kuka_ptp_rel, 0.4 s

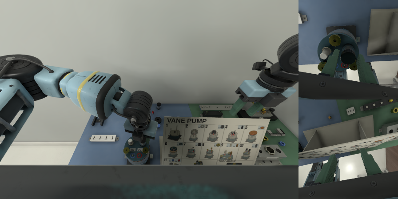R joints 136 71 -116 126 106 -92 54, 326 -330 321, 0 0 -100, -1 -100 0, 52. L joints 103 18 -103 122 -92 77 -93, 289 29 183, 0 0 -100, -28 -96 0, 38. Torso joints 516. Base. Head 0 46. Camera 93 0 622, 70 0 -72, 0 -100 0

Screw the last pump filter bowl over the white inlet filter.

R: PTP_REL {A1 -7.65, A2 -10.09, A3 0.43, A4 -8.38, A5 -4.48, A6 8.39, A7 -0.90}
R: GRIP(46.3)
L: PTP_REL {A1 5.65, A2 5.99, A3 5.79, A4 3.45, A5 8.18, A6 4.33, A7 -0.91}
L: GRIP(60.2)
